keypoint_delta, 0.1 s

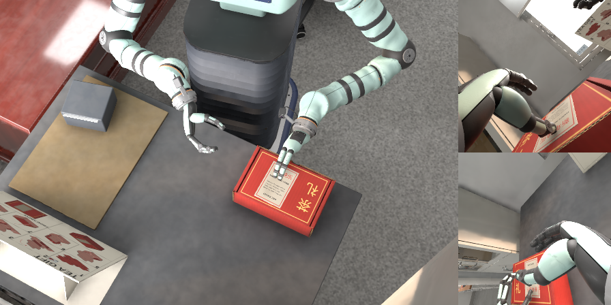R -33 1416 691, 89 -5 -45, -37 53 -77, 44, tips 13 11 104, 17 68 106, 4 68 105. L 132 1509 639, -33 64 -70, 27 77 58, 62, tips 12 -4 105, 18 -78 105, 4 -79 105. Base. Camera 2420, 0 91 42, 100 0 0

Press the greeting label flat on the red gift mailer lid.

R500500500502498503499503496t500500500i500500500m500500500 L499503498502504503500497498t500505500i500500500m500500500 B500500500
